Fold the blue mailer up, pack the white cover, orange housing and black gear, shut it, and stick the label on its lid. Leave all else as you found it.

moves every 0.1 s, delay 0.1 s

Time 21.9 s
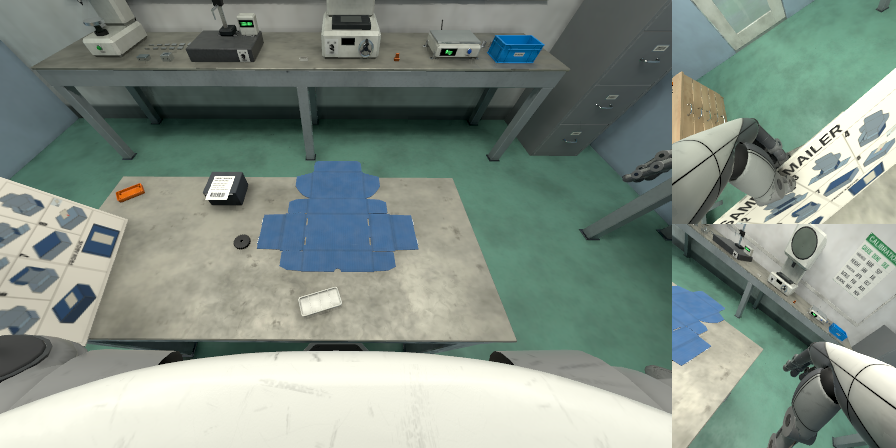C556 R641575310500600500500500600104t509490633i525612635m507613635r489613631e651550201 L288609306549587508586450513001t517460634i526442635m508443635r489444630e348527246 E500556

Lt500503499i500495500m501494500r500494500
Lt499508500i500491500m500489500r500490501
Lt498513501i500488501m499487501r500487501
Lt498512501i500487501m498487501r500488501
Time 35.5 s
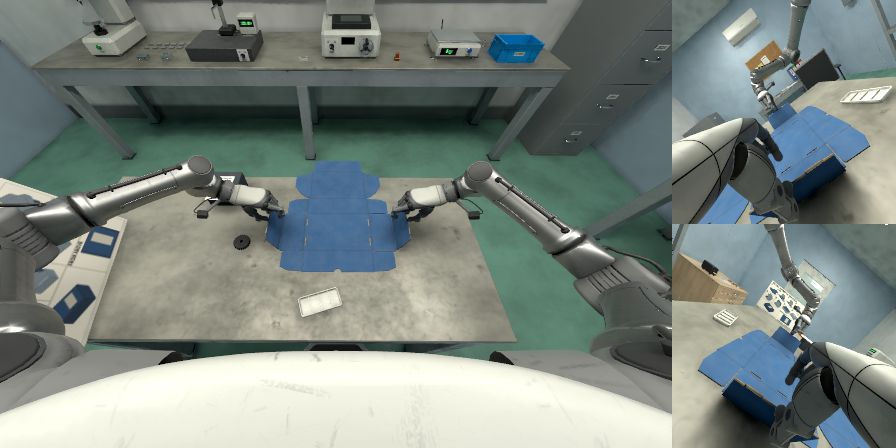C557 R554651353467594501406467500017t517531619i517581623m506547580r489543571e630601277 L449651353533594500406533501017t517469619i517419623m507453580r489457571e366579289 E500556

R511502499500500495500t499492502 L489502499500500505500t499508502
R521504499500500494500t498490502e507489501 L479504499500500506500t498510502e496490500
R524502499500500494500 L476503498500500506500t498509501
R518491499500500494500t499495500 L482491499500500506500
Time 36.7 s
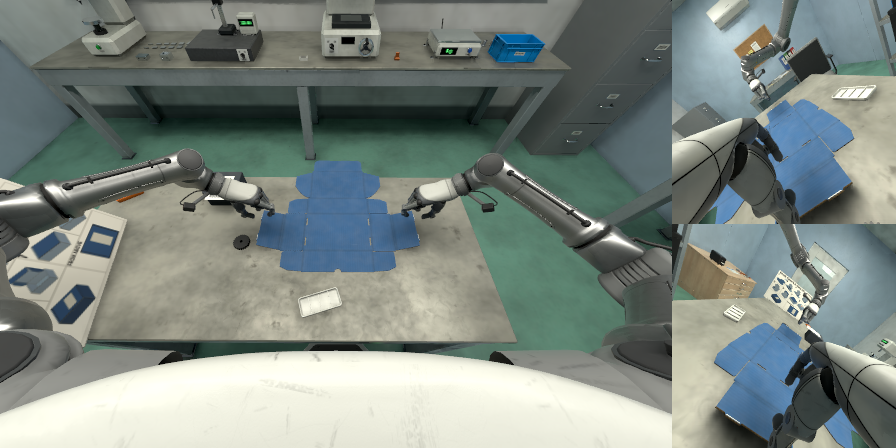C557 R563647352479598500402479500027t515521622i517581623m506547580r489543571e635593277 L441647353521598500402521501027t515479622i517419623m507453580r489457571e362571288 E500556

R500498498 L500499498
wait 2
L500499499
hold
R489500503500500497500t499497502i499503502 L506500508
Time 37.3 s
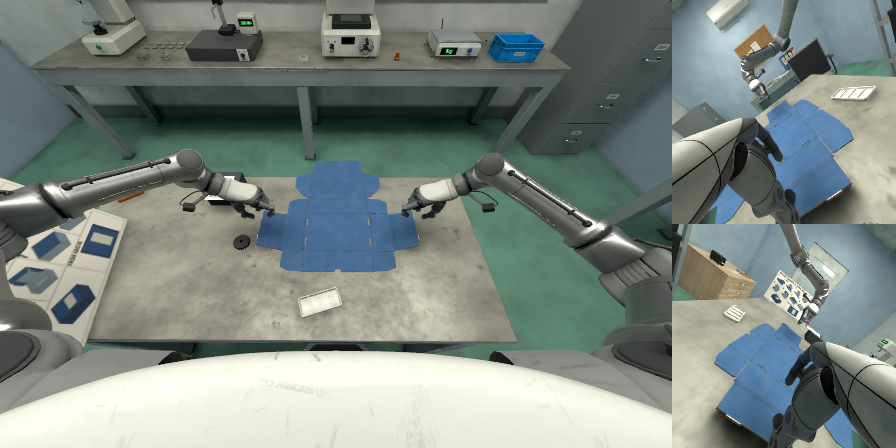C557 R563647352479598500402479500027t515521622i517581623m506547580r489543571e635593277 L441647353521598500402521500027t515479622i517419623m507453580r489457571e362571287 E500556

R470501510500500493500t498493505i499507505 L516502525
R456501516500500489500t498490508i500510508 L523504538499500501500e530512535
R452501519500501488500t497489509i500510509 L524504542e535511538
R452502517501501490500t498488507 L525504541e537511535
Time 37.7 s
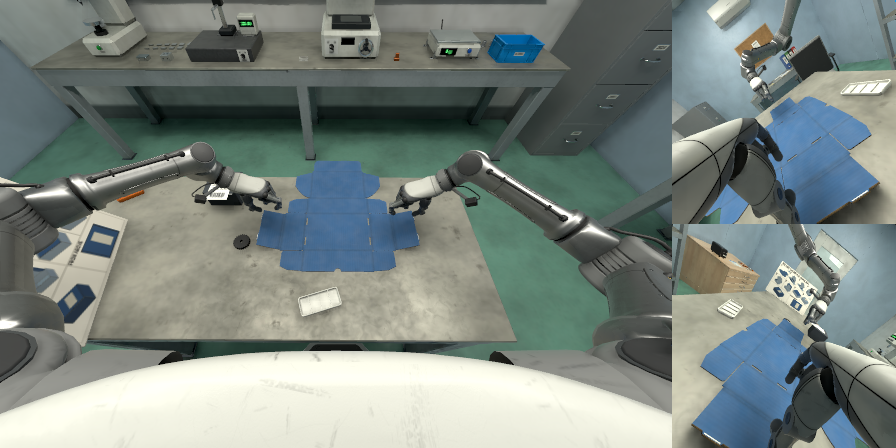C556 R555647355486599500401486500034t514516625i516586627m506547580r489543571e629594286 L445648360521598500402521501027t515479622i517419623m507453580r489457571e369574296 E500556

R453505512501500493500t498491503i500510503 L525506538501500501500e540512533
R453508509501500496500t498490501i500511501 L522514533501500504500e541511530
R454512508i500510501 L517528525501500509500e541513526
R455515508t499494500 L511529515501500509500e532510518
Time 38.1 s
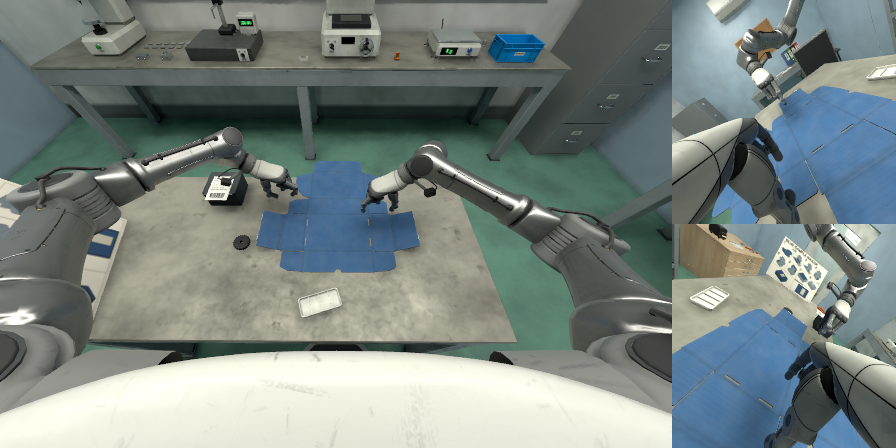C557 R533651362500600499400500501056t511501634i516601635m506547580r489543571e615598299 L456653379519598498402519501027t515479622i517419623m507453580r489457571e386579310 E500556

R456518508 L505515505
R466522505 L500502500502499502500
R482529501
R495528499
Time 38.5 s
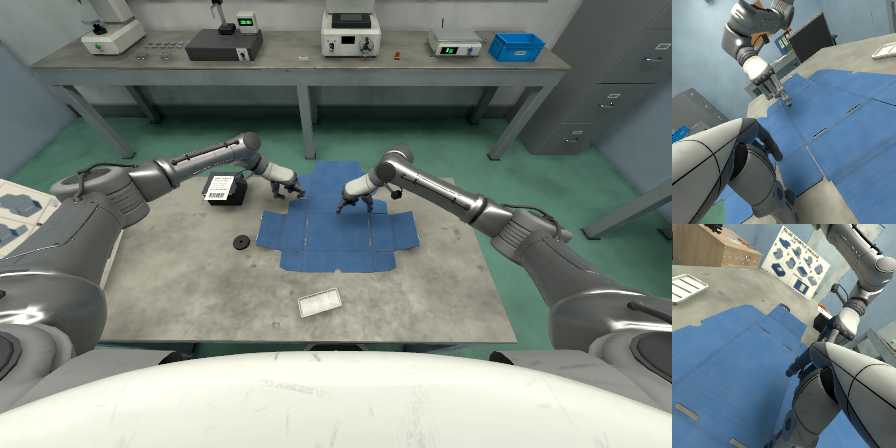C557 R515659366500600499400500501065t510495634i516606636m506547580r489543571e600603305 L459660383511599499401511501027t515479622i517419623m507453580r489457571e393581313 E500556

R501521499
R502513499
R502514498
R502515499
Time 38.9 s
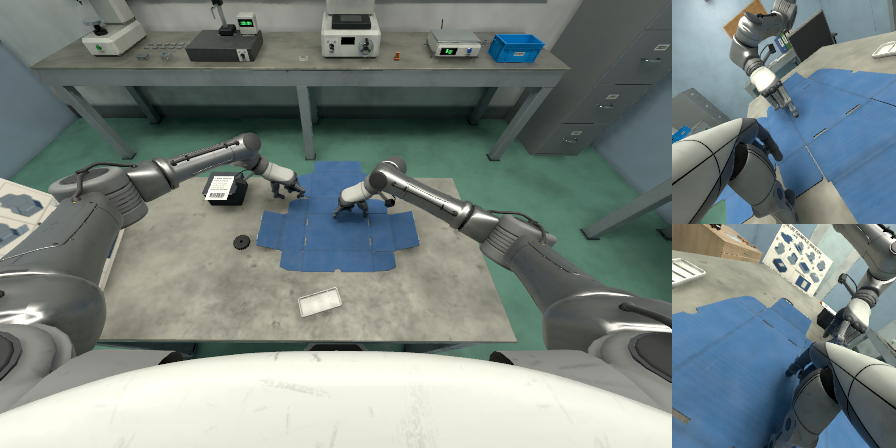C557 R513666367499600500400499501065t510495634i516607636m506547580r489543571e596606305 L459660384510599500401510500027t515479622i517419623m507453580r489457571e393581314 E500556

R502516499t500501500i500500499
Rt500502500
hold
Ri500501500
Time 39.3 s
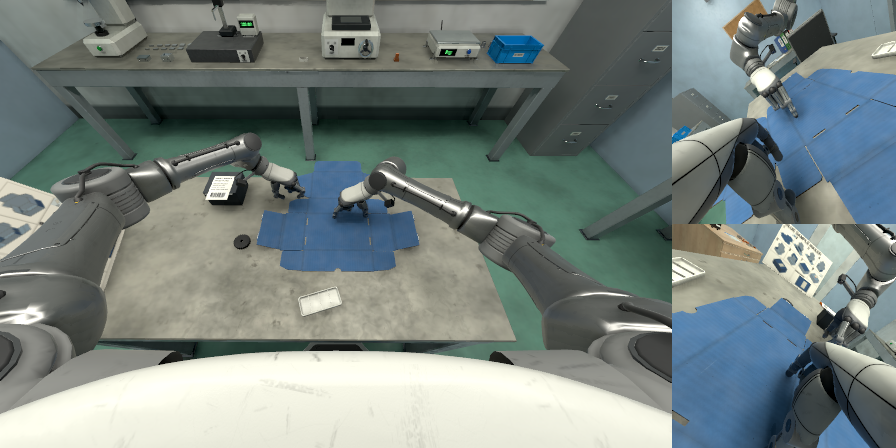C556 R513666368499600501400499501067t509494633i516606635m506547580r489543571e596607306 L459660384510599500401510500027t515479622i517419623m507453580r489457571e393581315 E500556

Rt500504501
hold
Ri500501500 L500501502
Rt500505501
L501501501
hold
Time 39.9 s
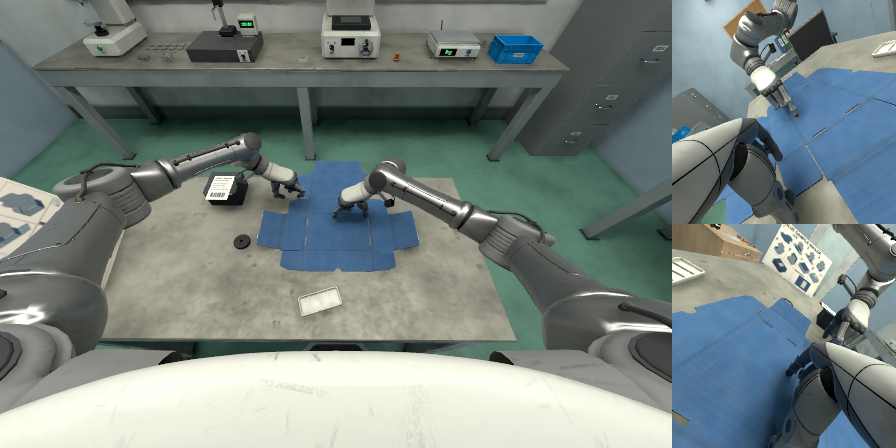C556 R513666368499600501400499501066t509494633i516606635m506547580r489543571e596607306 L459660385510599500401510500027t515479622i517419623m507453580r489457571e394582316 E500556

Rt501505501
Rt501506501
L500508501
L500518500499501500500
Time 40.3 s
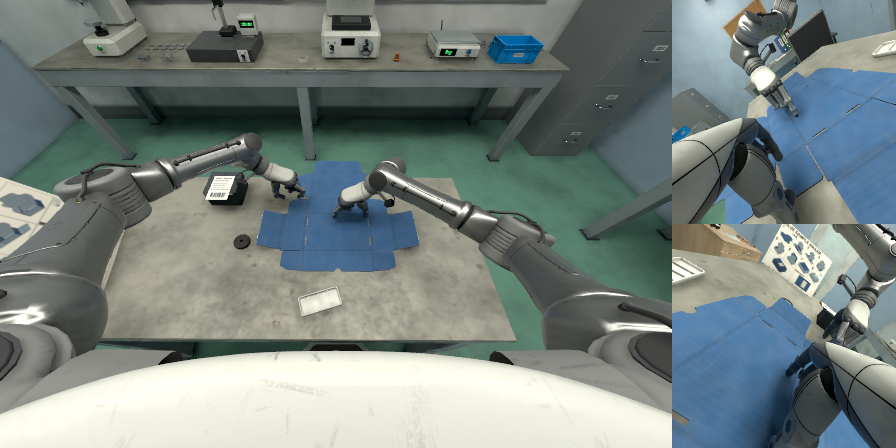C556 R513666368499600501400499501066t509494633i516607635m506547580r489543571e596607306 L459661385510599500401510500027t515479622i517419623m507453580r489457571e394582316 E500556

Rt501506502 L501521500
L502517500
Rt501507502i500501501 L505510500
L509504500
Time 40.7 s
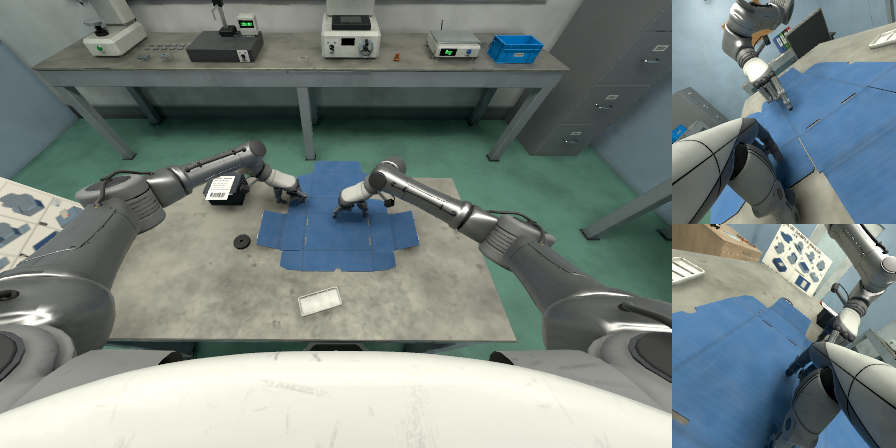C556 R513666368499600501400499501066t509495634i517607635m506547580r489543571e596607306 L459669385510599499401510501027t515479622i517419623m507453580r489457571e398586316 E500556

L511502501
Rt500506501i500496501 L511501501
Rt500514502i500487502m500500497r500501498 L508501501
Rt501525502i501476502r500500497 L505501501
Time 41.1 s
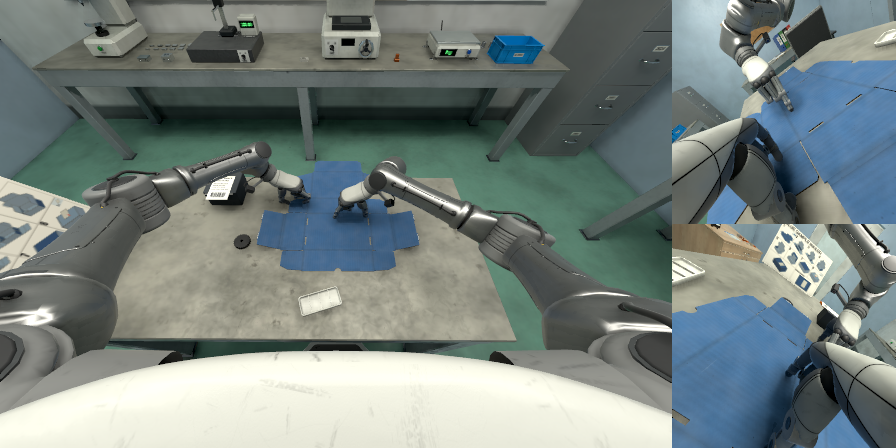C556 R513666368499600501400499501065t509495634i516606636m506547580r489543571e596607307 L463669385510600499400510501032t514484622i517419623m507453580r489457571e400587317 E500556

Rt501531501i501470501m501500496r500500497 L504500501t501494501
Rt501531502m501500497r500500497 L503498501t501492501
Rt501528501i501474501m500500497r500500497 L503497501t501491500
Rt500521501i501479501m500500497r500500497 L503496501t502490499
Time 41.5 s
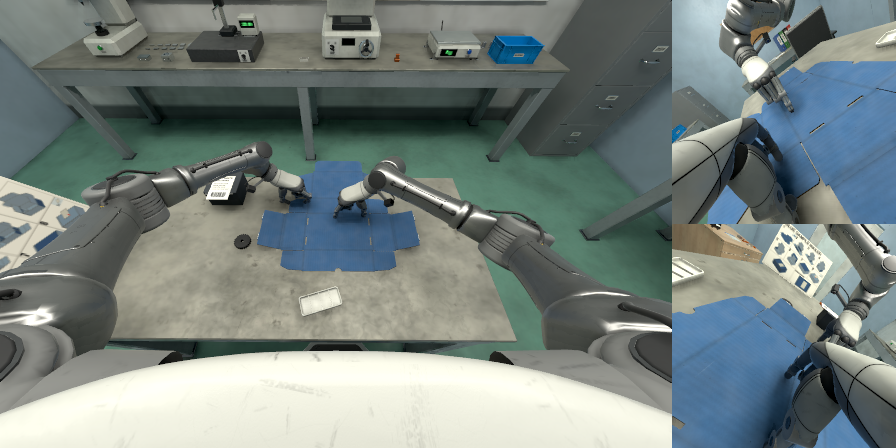C556 R513666368499600501400499500058t510500635i516601637m507547575r489544567e596607307 L464668385510600499400510501032t514484623i517419623m507453580r489457571e400587317 E500556

Rt500516501i501484501m500500497r500501497 L503493501500500495500t502490499
Rt499512501i500487501m500500497r500501497 L502490501500500489500t502489498
Rt499510501i500490501m500500497r500501497 L502488501500501485500t502488498e498508494
Rt499506501i500493501m500500497 L502487500500501484500t502487498e499509495
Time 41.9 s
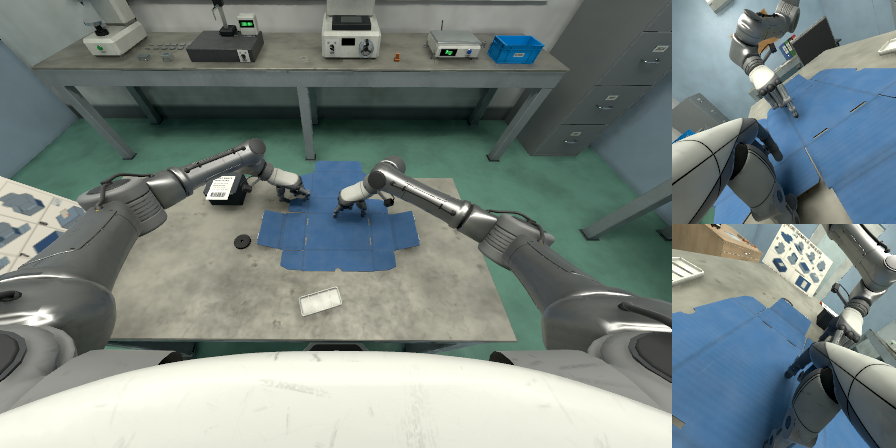C556 R513666368499600501400499501058t510500635i516602636m507547572r489544563e596606307 L464665385520598499402520500032t514484623i517419623m507453580r489457571e398588315 E500556

Rt499504500i500496500m500501497r500501498 L504486500500500483500t502487498e501511495
Rt499502500i500498500r500502499 L506486500500500483500t502487498
Rt499501500i500499500m500501500r500501501 L509486500499501483500t502486498
Rt499500500i500500501m500500503r500500502 L512488500499501484500
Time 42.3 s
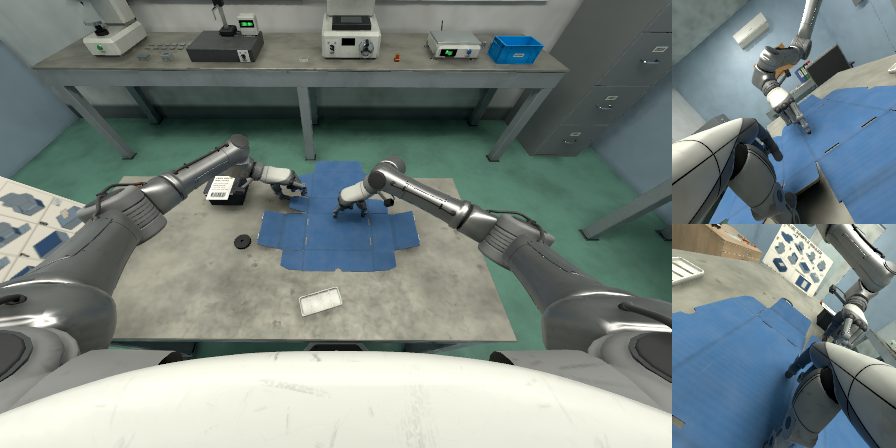C556 R513666368499600501400499500059t510500635i516602636m507548568r489546561e597607307 L464658385542591500409542500029t514481622i517419623m507453580r489457571e397591312 E500556

Ri500501500m500499504r500499503 L516489500499500487500t502487499
Rt499499500m500499504r500499503 L520491499499500490500
Rt499500500i500499500m500500503r500499503 L522495498499501493500t501494501
Ri500499500 L522495499500500495500t500500501
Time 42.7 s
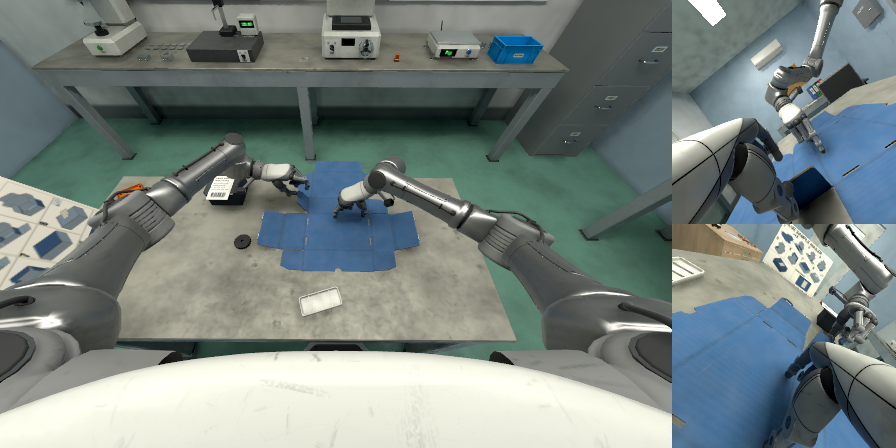C556 R513666368500600501400499500058t510501635i516603636m507547573r489545564e596606307 L470653385556583499417556500017t517470620i517419623m507453580r489457571e399595312 E500556

Rt499498499i500499500m500500501 L522494500t499503501
Rt499497499i499500500m500500501r500500501 L522497500t499505501e508499505
Ri500501500m500500502 L523501500t499505501e510499506
Rr500499502 L523505500t499505501
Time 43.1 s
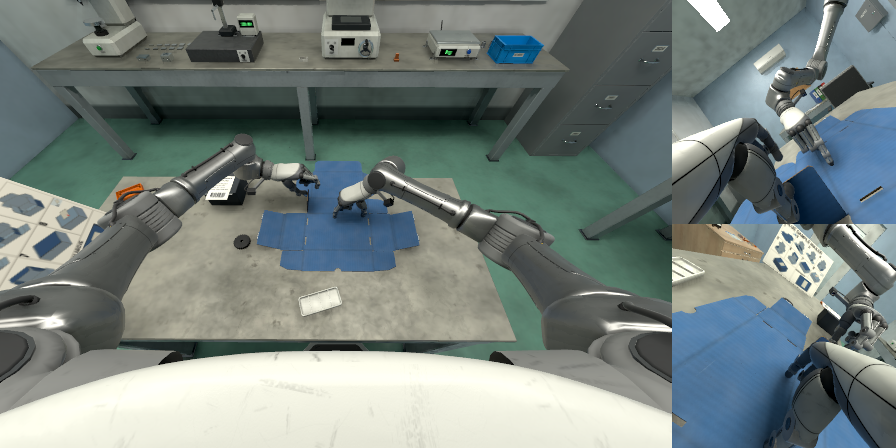C556 R513666368499600501400499500058t510501634i516603636m507547574r489545566e596606307 L479651385559581499419559501021t516473622i517419623m507453580r489457571e402596312 E500556

Rt499497500m500500502 L522509500500500501500t499505501
Rr500499502 L520512500500500502500t499505501
Ri500502500m500499502 L518516500500500503500
Rt499496499r500500501 L516518500500500504500t499503500
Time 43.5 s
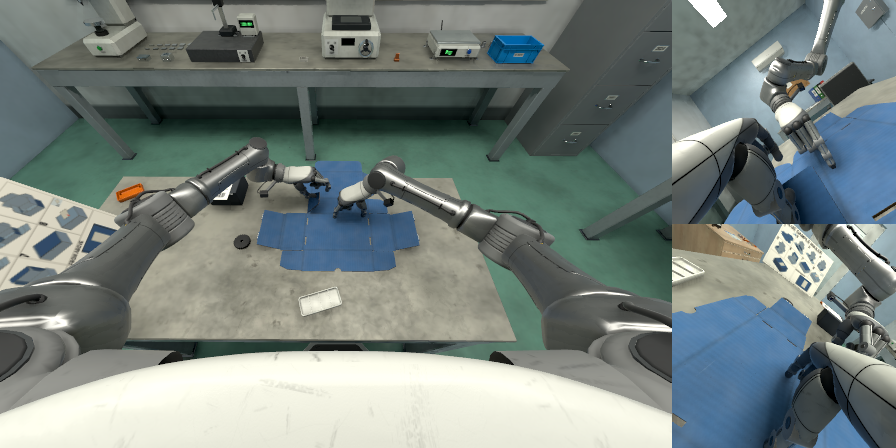C556 R512666368500600501400500500058t510501635i516603636m507547577r489543568e596606307 L488655384557582499418557501027t515479623i517419623m507453580r489457571e407598314 E500556

Rm500500501r500500501 L512519500500500505500
L508519500500500505500
L505513501
hold
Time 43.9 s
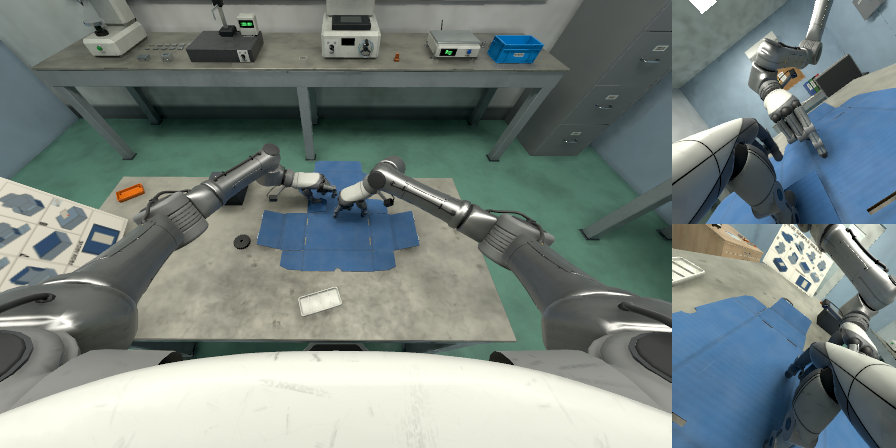C556 R512666368499600501400499500058t510501634i516603636m507547578r489543569e596606307 L492663384552586498414552501028t515480622i517419623m507453580r489457571e414599316 E500556

L497495500501500499500
L493484500500500497500t500501501e487495499
L487478501500500496500e482492498
Rm500500501 L483478501500500496500e482492497
